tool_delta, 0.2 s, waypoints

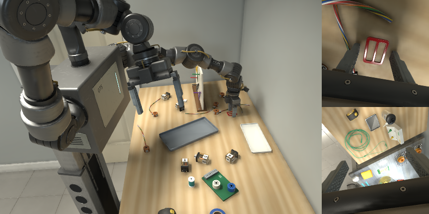R -44 362 542, 16 94 -30, 96 -21 -17, 110. L 329 866 1160, 0 100 0, 10 0 -99, 58. Base. Camera 879, -6 56 83, 99 11 0

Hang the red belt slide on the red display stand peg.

R500499500500500500500 L500500502500500500500 B500500500
